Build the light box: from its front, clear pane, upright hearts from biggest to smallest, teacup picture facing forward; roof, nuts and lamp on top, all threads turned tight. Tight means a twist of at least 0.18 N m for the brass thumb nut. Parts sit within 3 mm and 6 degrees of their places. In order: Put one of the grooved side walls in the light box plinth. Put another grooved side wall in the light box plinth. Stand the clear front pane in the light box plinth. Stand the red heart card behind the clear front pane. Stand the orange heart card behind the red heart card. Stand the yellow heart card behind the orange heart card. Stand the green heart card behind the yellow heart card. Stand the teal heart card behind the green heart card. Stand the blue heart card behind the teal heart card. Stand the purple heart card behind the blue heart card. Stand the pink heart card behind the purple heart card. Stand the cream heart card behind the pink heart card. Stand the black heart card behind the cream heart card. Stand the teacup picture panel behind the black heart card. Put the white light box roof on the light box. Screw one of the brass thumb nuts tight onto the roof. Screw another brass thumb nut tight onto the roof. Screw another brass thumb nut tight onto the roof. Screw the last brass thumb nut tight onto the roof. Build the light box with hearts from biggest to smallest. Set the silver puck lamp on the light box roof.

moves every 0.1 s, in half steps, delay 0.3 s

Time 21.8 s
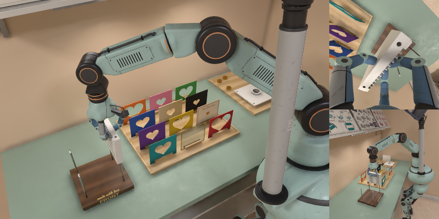C538 R450663424503600500415502447021t500475632i512509631m488508630e532581423

R499502498
hold
R501500502
hold
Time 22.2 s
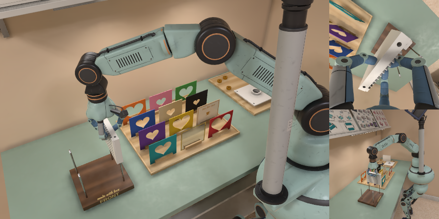C538 R449663424503600500415502447021t500475632i512509631m488508630e532582422

R501500502
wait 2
R500502500
R500504500
R500506500
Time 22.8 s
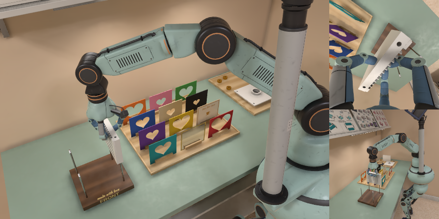C538 R449663424503600500415502447021t500475632i512509631m488508630e532582423

R500498500
hold
hold
hold
